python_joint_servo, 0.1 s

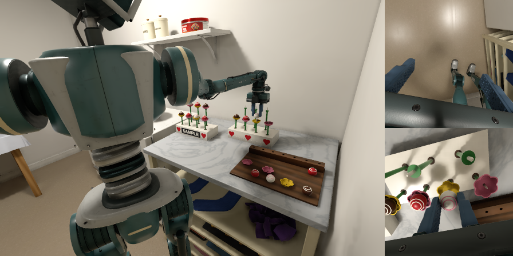R joints 67 33 87 69 -66 -98 -38, 244 -711 170, 0 1 -100, -89 -46 0, 28. L joints 82 58 -74 97 -93 100 -142, 473 317 269, 0 0 -100, 0 -100 0, 110. Torso joints 489. Base. Camera -513 -33 508, 87 -32 -38, -38 -92 -8
right.servo_j([1.162, 0.577, 1.515, 1.208, -1.152, -1.708, -0.655])
right.gripper.move(0.028)
left.servo_j([1.438, 1.020, -1.290, 1.695, -1.619, 1.746, -2.479])
left.gripper.move(0.110)
torso.move(0.489)
base.move(0.000, 0.000, 0.000)

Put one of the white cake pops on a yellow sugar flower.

right.servo_j([1.154, 0.575, 1.524, 1.206, -1.149, -1.699, -0.653])
right.gripper.move(0.024)
